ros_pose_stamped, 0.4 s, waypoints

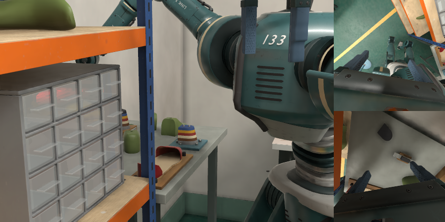R 343 -558 112, 0 0 -100, -10 -99 0, 110. L 226 201 400, 0 -1 -100, 0 -100 1, 110. Base. Camera 621 771 460, -36 -91 -22, -93 37 -1
right_pose: {position: {x: 0.3429, y: -0.5578, z: 0.1118}, orientation: {x: -0.999, y: 0.051, z: -0.002, w: 0.001}}
right_gripper: {position: 0.1100}
left_pose: {position: {x: 0.2256, y: 0.2011, z: 0.3995}, orientation: {x: 1.000, y: 0.000, z: -0.001, w: 0.005}}
left_gripper: {position: 0.1100}
base: {forward: 0.0000, left: 0.0000, turn_left: 0.000}

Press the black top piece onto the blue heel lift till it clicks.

right_pose: {position: {x: 0.4140, y: -0.5504, z: 0.0978}, orientation: {x: -0.975, y: -0.222, z: -0.005, w: -0.001}}
left_pose: {position: {x: 0.2261, y: 0.2014, z: 0.3997}, orientation: {x: 1.000, y: 0.000, z: 0.000, w: 0.001}}
